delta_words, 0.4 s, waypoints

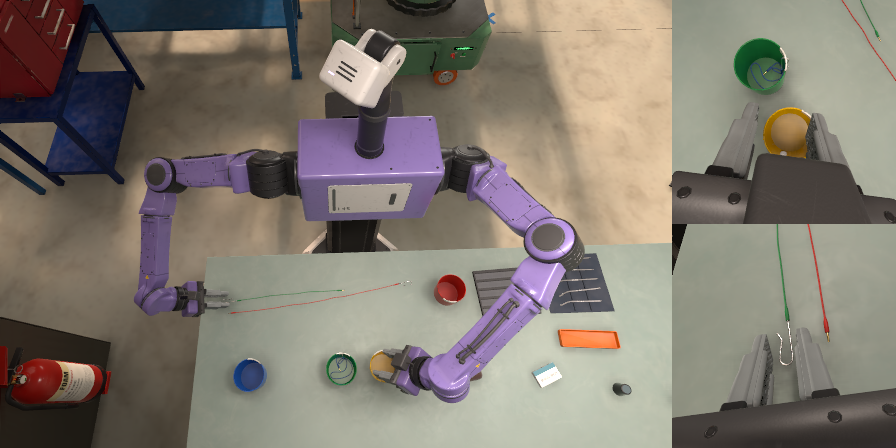R -350 1189 270, 73 67 13, 17 0 -99, 24. L 118 1020 70, -53 83 18, 48 11 87, 46. Base. Camera 1208, 0 91 40, 100 0 0

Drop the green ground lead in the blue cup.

R down 2 tipaway 0 close 3 L left 1 tipaway 0 B500500500
